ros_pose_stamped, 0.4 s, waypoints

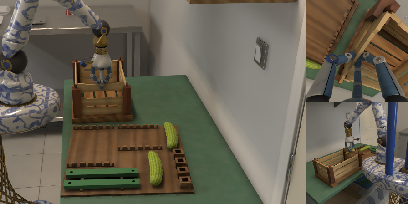R 413 43 173, -2 -1 -100, 0 100 -1, 3, tips 0 -13 145, 5 6 143, -5 6 142. Base. Camera 345 -1760 956, 15 89 -43, 99 -15 2
pose: {position: {x: 0.4126, y: 0.0432, z: 0.1729}, orientation: {x: 0.001, y: -1.000, z: 0.006, w: 0.008}}
gripper: {position: 0.0025}
thumb: {thumb_x: 0.0000, thumb_y: -0.0126, thumb_z: 0.1451}
index: {index_x: 0.0051, index_y: 0.0055, index_z: 0.1425}
middle: {middle_x: -0.0052, middle_y: 0.0056, middle_z: 0.1423}
base: {forward: 0.0000, left: 0.0000, turn_left: 0.000}

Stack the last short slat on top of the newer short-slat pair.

pose: {position: {x: 0.4134, y: 0.0432, z: 0.1512}, orientation: {x: 0.001, y: -1.000, z: 0.006, w: 0.007}}
gripper: {position: 0.0135}
thumb: {thumb_x: 0.0000, thumb_y: 0.0095, thumb_z: 0.1313}
index: {index_x: -0.0157, index_y: -0.0087, index_z: 0.1253}
middle: {middle_x: 0.0156, middle_y: -0.0086, middle_z: 0.1250}
base: {forward: 0.0000, left: 0.0001, turn_left: 0.000}
